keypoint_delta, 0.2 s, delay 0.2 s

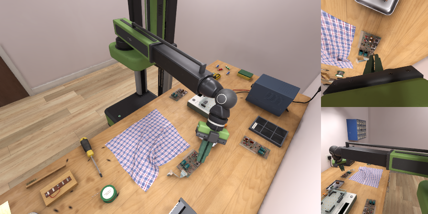R 178 582 301, -24 87 -42, 96 14 -26, 5. Camera 646, 2 70 71, 100 -3 0

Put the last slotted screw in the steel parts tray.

R549500572490501510497502504
